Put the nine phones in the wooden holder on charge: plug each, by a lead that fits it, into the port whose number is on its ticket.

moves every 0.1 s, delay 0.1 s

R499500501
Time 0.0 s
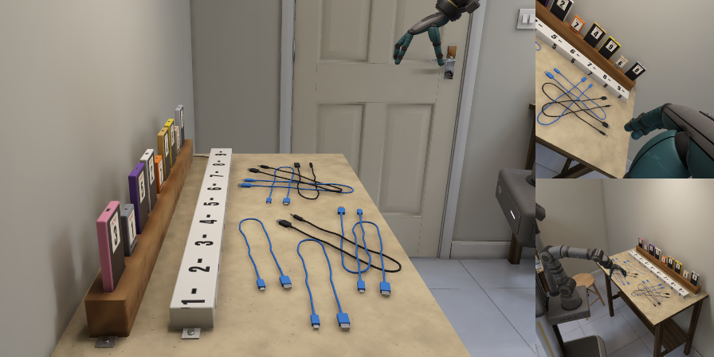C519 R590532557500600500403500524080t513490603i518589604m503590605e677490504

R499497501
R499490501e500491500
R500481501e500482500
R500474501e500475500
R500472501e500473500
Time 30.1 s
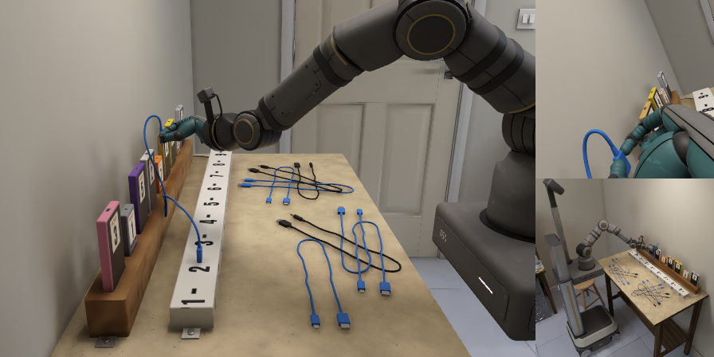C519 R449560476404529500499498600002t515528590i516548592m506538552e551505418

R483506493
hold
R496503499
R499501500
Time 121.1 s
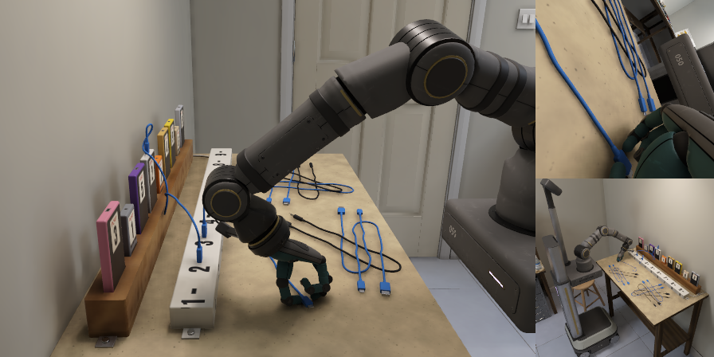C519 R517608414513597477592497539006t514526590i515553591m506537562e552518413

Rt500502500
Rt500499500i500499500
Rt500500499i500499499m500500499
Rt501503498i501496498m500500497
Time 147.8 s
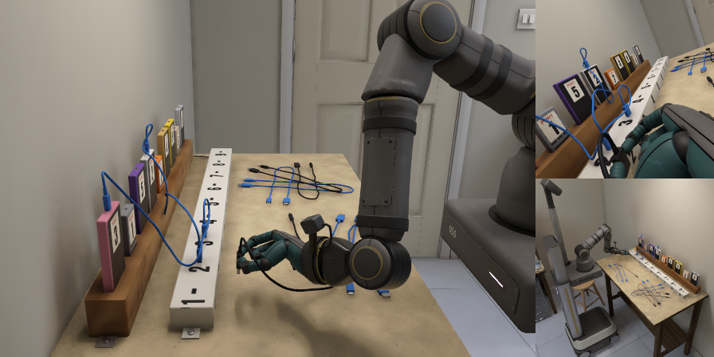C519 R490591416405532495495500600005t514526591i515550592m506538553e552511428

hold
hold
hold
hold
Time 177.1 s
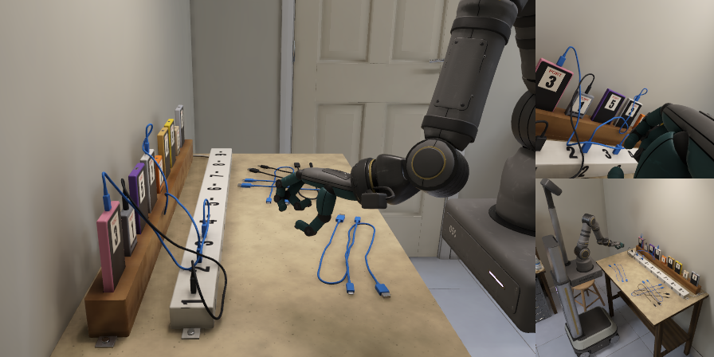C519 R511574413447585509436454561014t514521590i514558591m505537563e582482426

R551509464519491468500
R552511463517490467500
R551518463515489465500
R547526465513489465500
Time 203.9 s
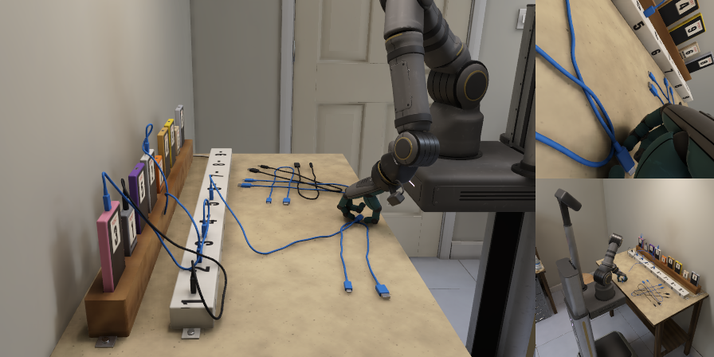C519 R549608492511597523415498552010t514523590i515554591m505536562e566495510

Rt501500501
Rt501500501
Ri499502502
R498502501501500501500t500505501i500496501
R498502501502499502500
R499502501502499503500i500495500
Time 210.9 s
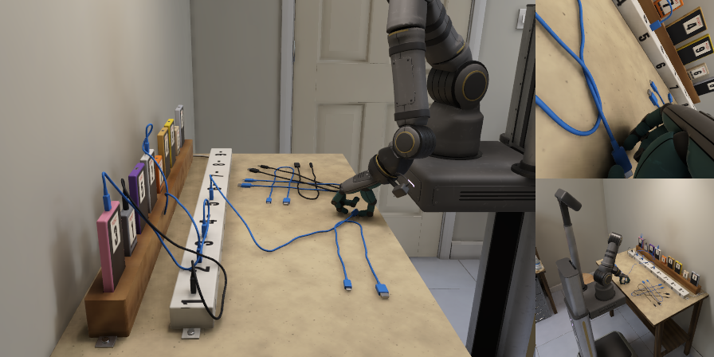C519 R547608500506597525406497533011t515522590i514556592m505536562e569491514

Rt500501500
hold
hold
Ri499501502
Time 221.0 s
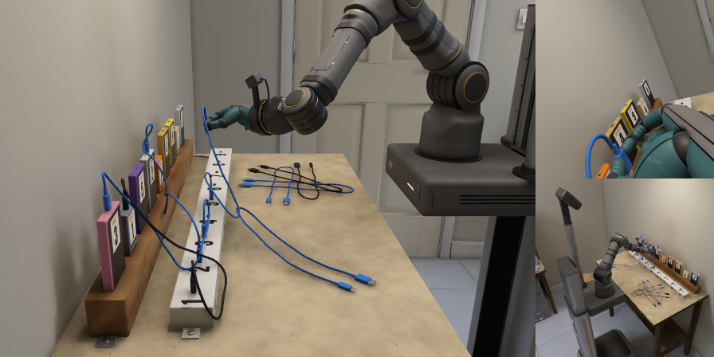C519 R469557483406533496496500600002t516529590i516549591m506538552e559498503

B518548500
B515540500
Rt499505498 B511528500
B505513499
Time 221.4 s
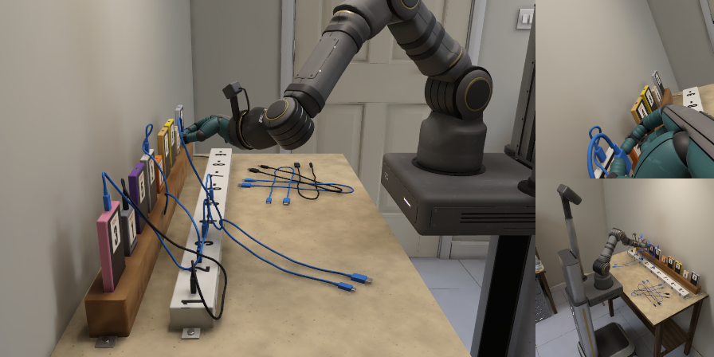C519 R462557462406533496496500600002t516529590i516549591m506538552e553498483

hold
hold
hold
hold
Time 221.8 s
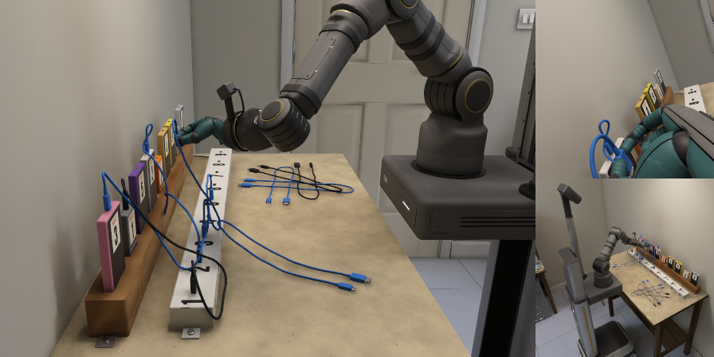C519 R461557460406533497496500600002t515529590i516549592m506538552e551498480

hold
hold
R491502496499500502500
R482504490498501503500
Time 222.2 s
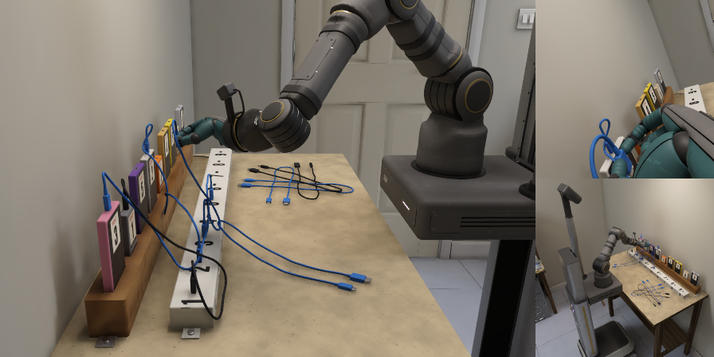C519 R461557460406533496496500600002t514529590i516549592m506538552e551498479

R475505486497501504500
R472506485497501505500
R472506484497501505500t501506498i501494497
R473506485497501505500t501507497i501493496
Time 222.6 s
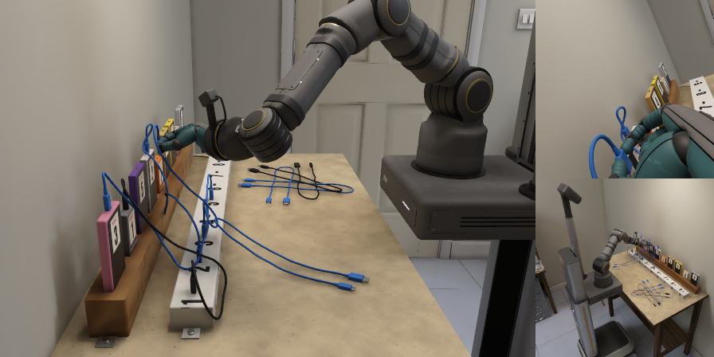C519 R453559455404529497498503600002t514529590i516549592m506538552e547504476

R478506489t501508497i501492496
R483507495t501509496i501491495
Rt501510495i502490494
Rt501507497i501493496
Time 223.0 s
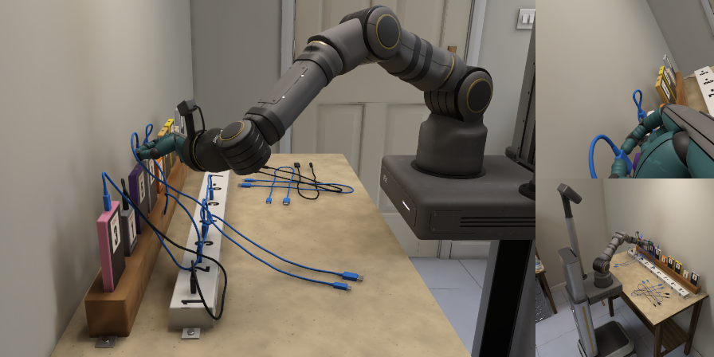C519 R445561451403525497499505600002t514529590i515549592m506538552e543514473

R499501501t501505498i501495498
hold
hold
hold
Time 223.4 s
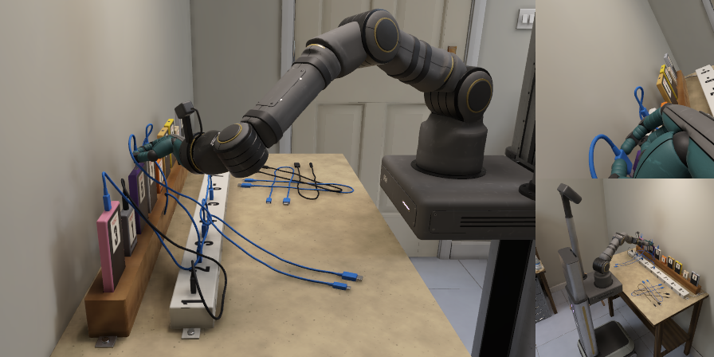C519 R445562451403525497498505600002t514529590i515549592m506538552e543515472

R499500500501503500500
R499501500502506500500
R499502500502506500500
R500504501
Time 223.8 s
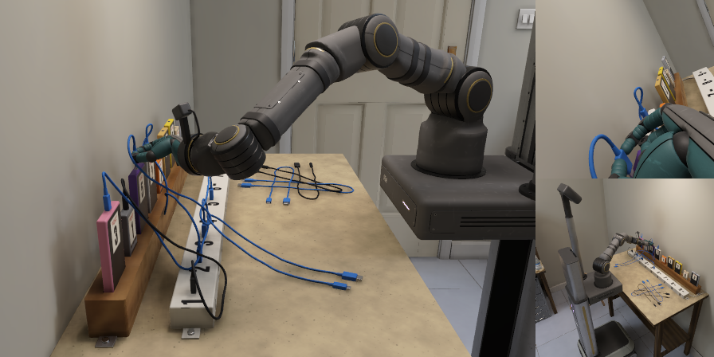C519 R444562451403525501502503600002t514529590i515549592m506538552e542517471

R500504501
R500503501
R500502501t500506498i501494497
Rt500507497i501493496
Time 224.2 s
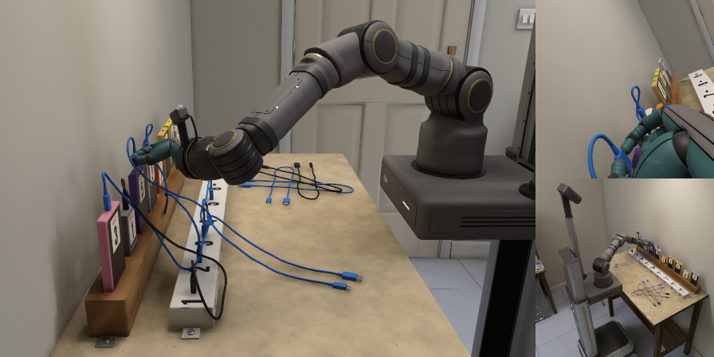C519 R444563451403525503504503600002t515529590i515549592m506538552e542520470

Rt501508496i502491495
Rt501509496i502490495
Rt501511495i502489494
Rt501512494i502489493
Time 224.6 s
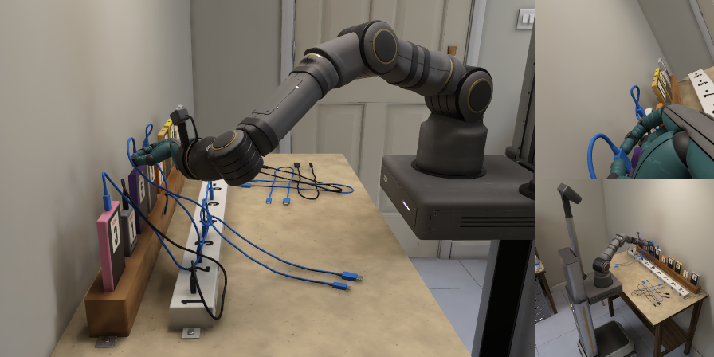C519 R445563451403525503504503600002t515529590i516549592m506538552e542520470

R500501501t502517490i503483489m500500501
R500502501501500500500t502521486i504480485
Rt503522486
R499502501
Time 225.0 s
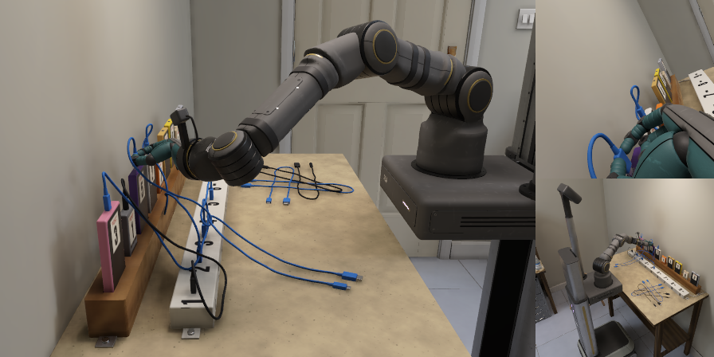C519 R445563451403525503504502600002t516529590i516549592m506538553e542520470

R499503501501500500500i504479484
Rt502522485
hold
R500503500501500499500
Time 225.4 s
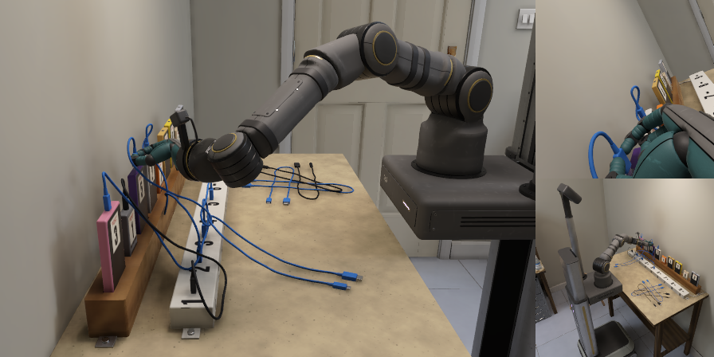C519 R444563451403525504504501600001t516529591i516549592m506538553e542520470

hold
hold
hold
R499504500502498500500
R499504500503497500500
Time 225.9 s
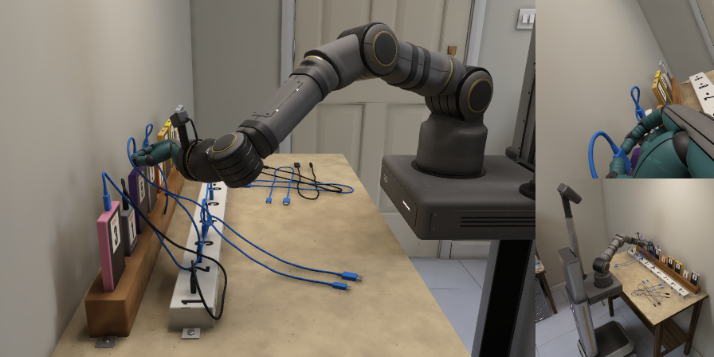C519 R445563451403525504504500600001t516529591i516549592m506538553e542520470

R499505500504496500500
R499505500504497500500
R498506500504498500500
hold
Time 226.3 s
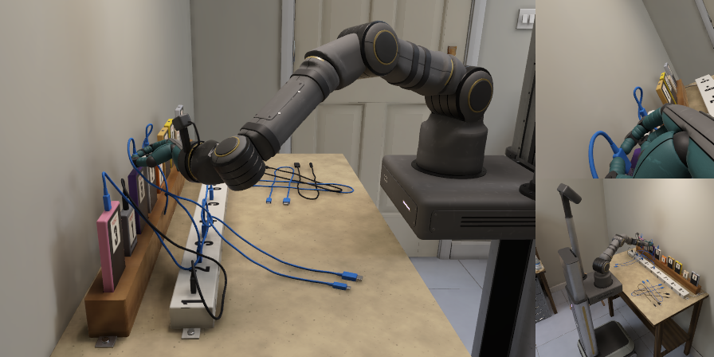C519 R445563451403524502501496600001t517529591i516549592m506538553e542520470

R499506500502499499500
hold
R499507501502499499500
hold
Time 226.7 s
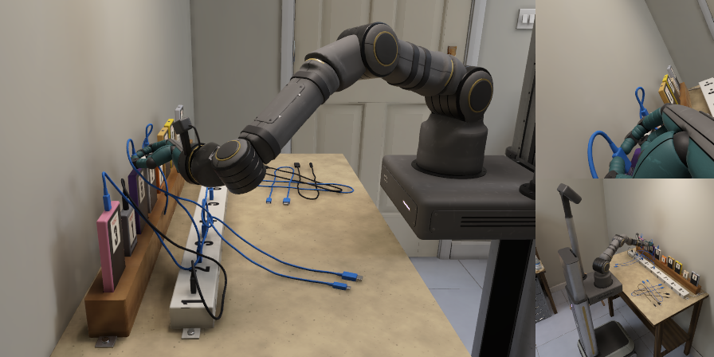C519 R444564451403524501500493600001t517529591i516549592m506538553e542520470

R499508500
hold
R499508500501500500500
hold
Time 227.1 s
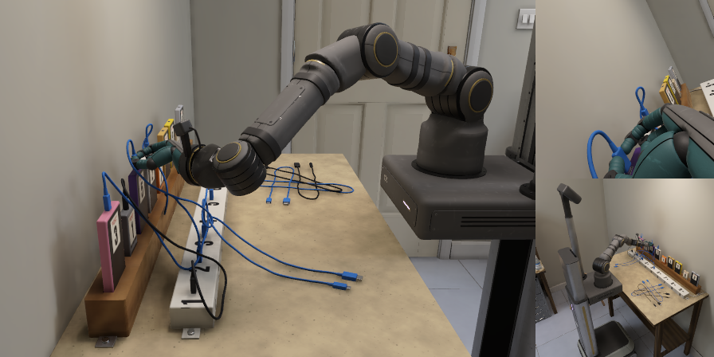C519 R444564451403524501499492600001t518529591i516549592m506538553e542521469

R499508501
R499509501
hold
R498509501
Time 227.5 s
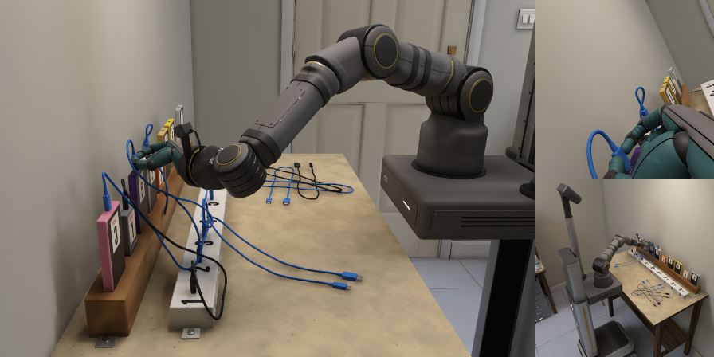C519 R444564451403523501499491600001t518529591i516549592m506538553e542521469

R498507501500500499500
hold
hold
R499503500497500499500t500522485i504479485
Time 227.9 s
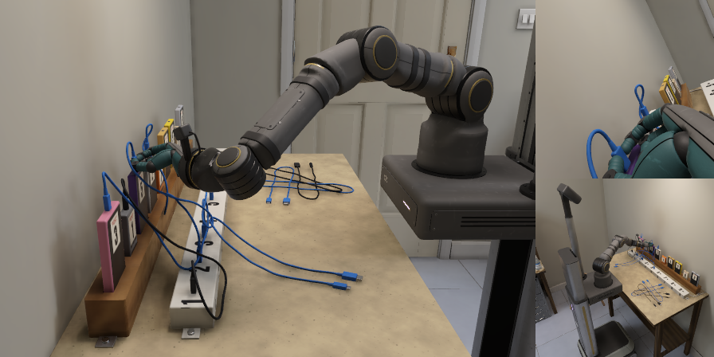C519 R444565451403524502499491600001t518529591i516549592m506538553e542522469

R499499500495500499500t499516490i503485490m500500502
R499497500493500499500t497504498i500498497m500499506
R501495500493500499500t497493500i499507499m500500506
R511494501495500500500t497491501i499509500m500500505
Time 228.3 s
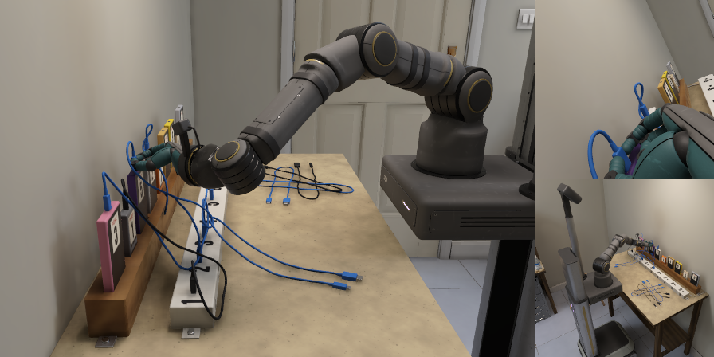C519 R444565451403525500499497600001t517529590i515550591m506537557e542520470

R521492502t497489501i499509500m500500505
R531492503499501498500t498493500i499504500
R538491502499504495500t499496499
R547491501498510489500i500499500
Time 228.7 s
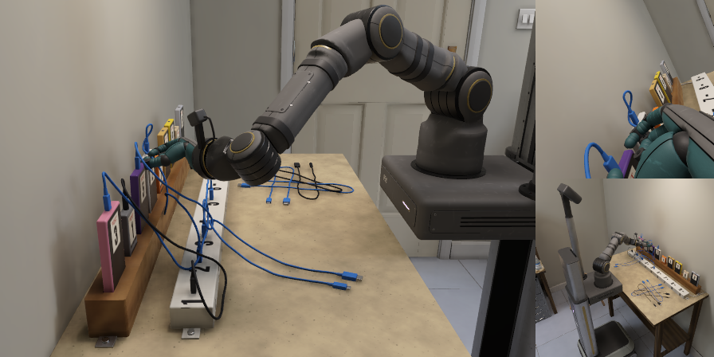C519 R451563451403526500500500600016t514519591i514559591m506537562e544514471

R556491501496516482500
R562494500494519477500t500502500
R564498498492520474500
R564504494490519472500
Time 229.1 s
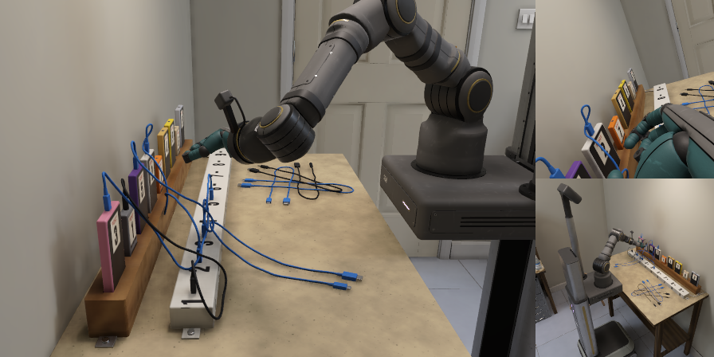C519 R470561452411544513517503599015t513519590i514558591m506537563e549504473

R562510491489517470500t501502500
R559516487487515469500
R556521484485513468500
R555524481484511467500
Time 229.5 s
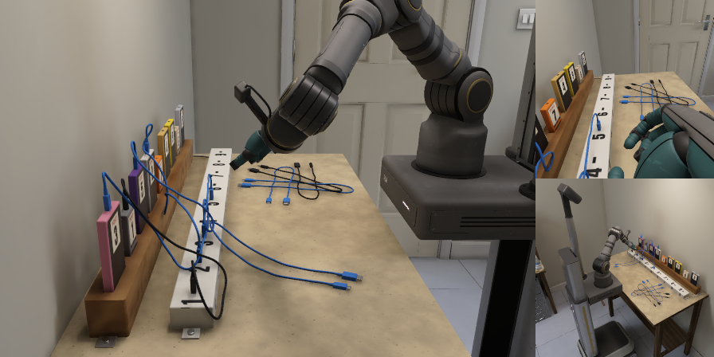C519 R491565449434572521536506593013t514521590i514558591m506537563e551500475

R553526480483508467500
R553526480483504466500
R552527480483502465500
R553528481484498464500
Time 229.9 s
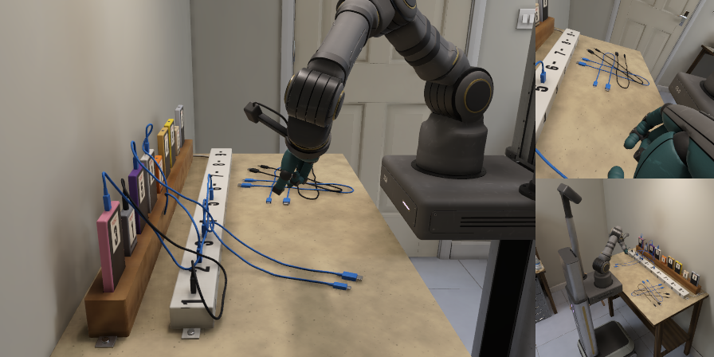C519 R513576441472596508547507588013t514521590i514558591m506537563e549501478

R551530481485496464500
R546535482487493463500
R539542484488491464500
R528547489491491469500
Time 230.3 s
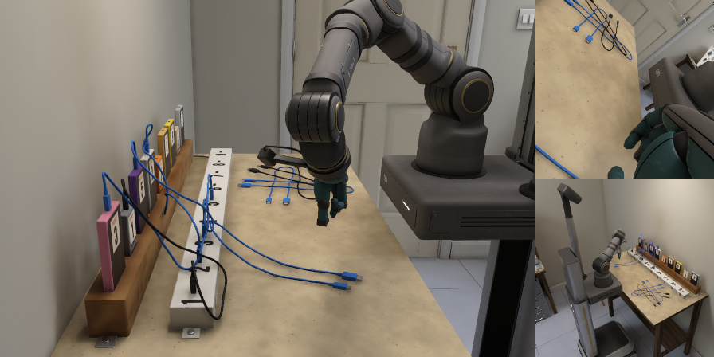C519 R528586435508600495543501590013t514521590i514558591m506537563e545506479

R517546494493492477500
R508533498496495486500
hold
hold
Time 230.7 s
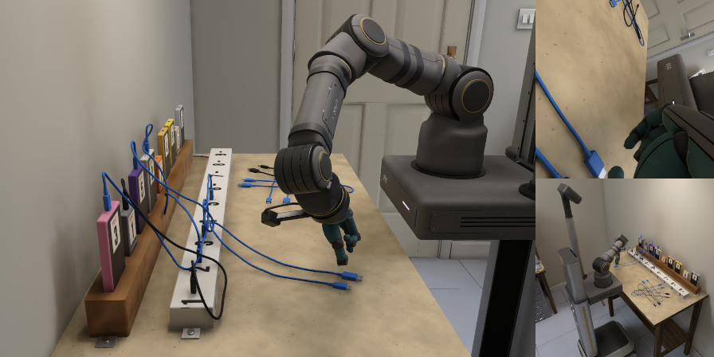C519 R535599433533594490535497593013t514521590i514558591m506537563e539519477

hold
hold
R501507503
R502513505499499499500
R502519505
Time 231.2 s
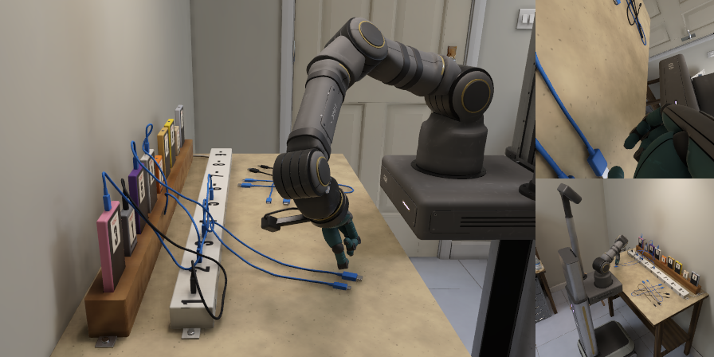C519 R535600433534593490535497594013t514521590i514558591m506537563e539520476

R501519504
R500514502
R500508502
R501504503
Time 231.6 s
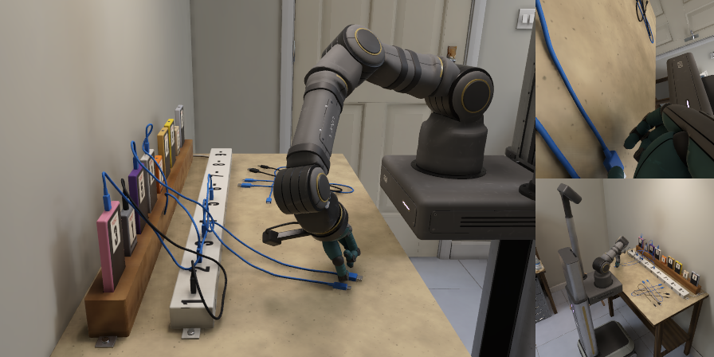C519 R536607434535593489534498594013t514521590i514558591m506537563e538523476

R501504505
R502504506
R502504507
hold
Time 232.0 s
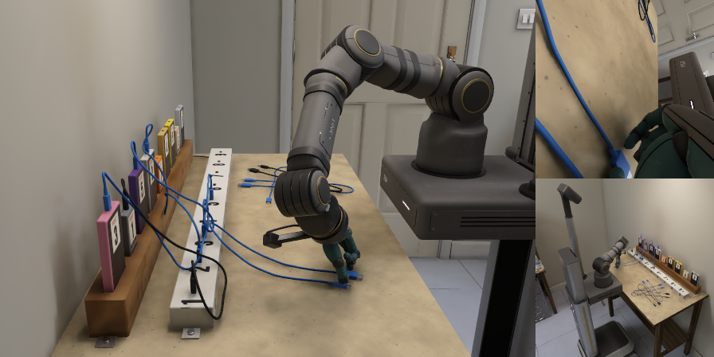C519 R536608435535593489534498594014t513521590i514558591m506537563e537523477

R501503504
R501503502501500500500
Ri500500501
Rt502500501
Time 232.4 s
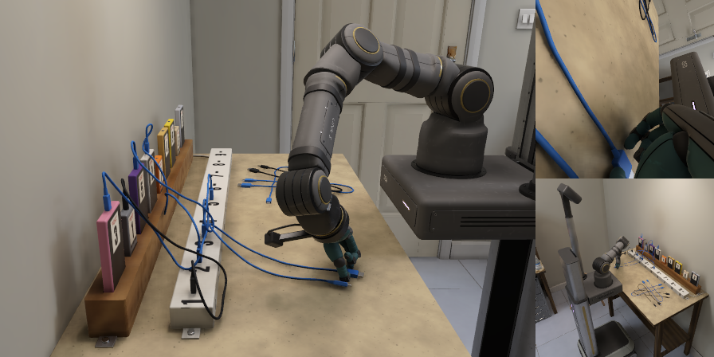C519 R536608436535593489534499594013t513522590i514557591m506537563e537522478

hold
Rt503499501i500501501
Rt502504501i501496501
Ri500496501
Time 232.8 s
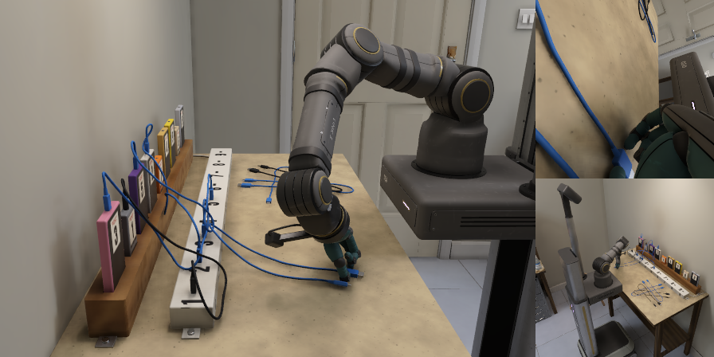C519 R536608436535593489534498594012t513522590i514557591m506537563e537522478

Ri500496501
Rt501503500i500496500
Ri501495500
hold
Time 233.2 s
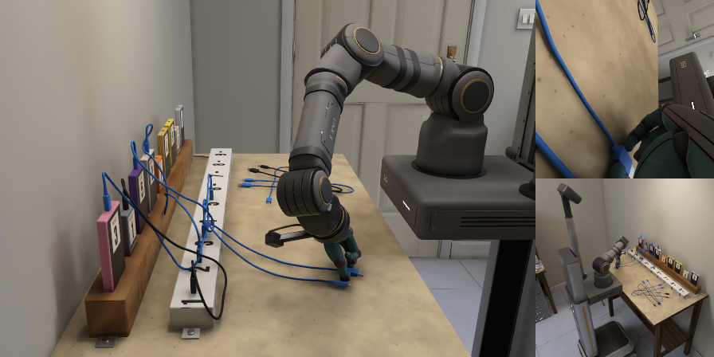C519 R536608436535593489534498594007t514525590i515554591m506537563e537522477

Rt500498500i500499500
Rt500502499i500498499m500500498
Rt501505498i501495498m500500497
Rt501506498
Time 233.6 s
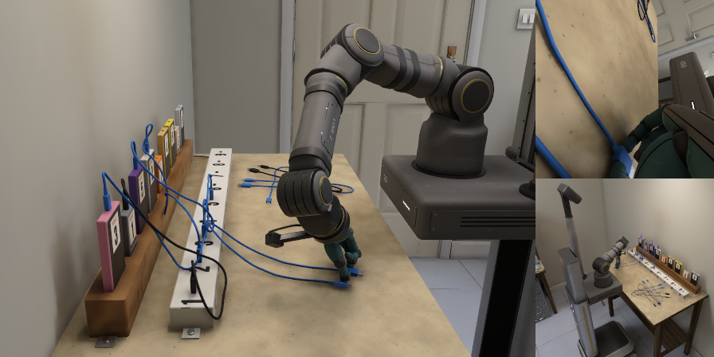C519 R537608436535593490534498594006t514526589i515552590m506537562e537523477

Rt501506498i501494498m500500497
Rm500500497
Ri501493498
Rm500500497
